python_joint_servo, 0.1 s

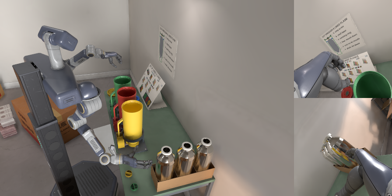R joints 83 -36 -1 91 123 -51 -47, 293 -403 791, 100 -7 0, -7 -100 1, 96, tips 15 -25 116, 21 119 116, 4 119 117, -13 120 114, -28 116 93. L joints 57 74 -59 120 46 -80 48, 519 195 1099, 41 -12 -90, -91 3 -42, 33, tips 15 -23 124, 21 -71 125, 4 -71 125, -13 -72 122, -27 -73 109. Torso joints 540. Base. Camera -240 -1033 1779, 54 62 -57, 76 -64 2
right.servo_j([1.450, -0.623, -0.020, 1.594, 2.142, -0.897, -0.817])
right.gripper.move(0.096)
right.move_thumb(0.015, -0.025, 0.116)
right.move_index(0.021, 0.119, 0.116)
right.move_middle(0.004, 0.119, 0.117)
right.move_ring(-0.013, 0.120, 0.114)
right.move_little(-0.028, 0.116, 0.093)
left.servo_j([0.996, 1.299, -1.027, 2.101, 0.808, -1.391, 0.829])
left.gripper.move(0.033)
left.move_thumb(0.015, -0.023, 0.124)
left.move_index(0.021, -0.071, 0.125)
left.move_middle(0.004, -0.071, 0.125)
left.move_ring(-0.013, -0.072, 0.122)
left.move_little(-0.027, -0.073, 0.109)
torso.move(0.540)
base.move(0.000, 0.000, 0.000)

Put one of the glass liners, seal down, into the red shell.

right.servo_j([1.412, -0.504, 0.085, 1.553, 2.105, -0.891, -0.703])
right.move_index(0.020, 0.119, 0.116)
right.move_little(-0.028, 0.117, 0.092)
left.servo_j([0.995, 1.299, -1.027, 2.100, 0.807, -1.391, 0.829])
left.move_thumb(0.015, -0.022, 0.125)
left.move_little(-0.028, -0.073, 0.109)
